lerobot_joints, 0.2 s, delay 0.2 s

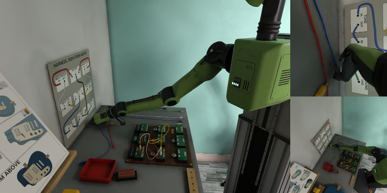R joints 22 36 50 -20 -20, 584 -606 811, 17 -73 -66, 99 13 10, 13, tips 17 27 107, 18 66 108, 7 44 74, -10 40 66. Torso joints 721. Base. Camera 698 451 1412, -36 -85 -38, -92 39 -2
{"j1.pos": 22.5, "j2.pos": 35.6, "j3.pos": 49.8, "j4.pos": -20.3, "j5.pos": -19.7, "grip.pos": 13, "thumb_x.pos": 17.3, "thumb_y.pos": 27.3, "thumb_z.pos": 106.6, "index_x.pos": 17.5, "index_y.pos": 66.5, "index_z.pos": 107.7, "middle_x.pos": 6.6, "middle_y.pos": 43.7, "middle_z.pos": 73.7, "ring_x.pos": -9.9, "ring_y.pos": 40.1, "ring_z.pos": 65.8, "t1.pos": 721.2, "forward.pos": 0.0, "left.pos": 0.0, "turn_left.pos": 0.0}

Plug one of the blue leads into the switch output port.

{"j1.pos": 23.8, "j2.pos": 34.8, "j3.pos": 45.7, "j4.pos": -17.4, "j5.pos": -20.7, "grip.pos": 14, "thumb_x.pos": 17.3, "thumb_y.pos": 27.1, "thumb_z.pos": 106.7, "index_x.pos": 17.5, "index_y.pos": 66.5, "index_z.pos": 107.7, "middle_x.pos": 6.6, "middle_y.pos": 43.7, "middle_z.pos": 73.8, "ring_x.pos": -9.9, "ring_y.pos": 40.1, "ring_z.pos": 65.8, "t1.pos": 721.2, "forward.pos": 0.0, "left.pos": 0.0, "turn_left.pos": 0.0}
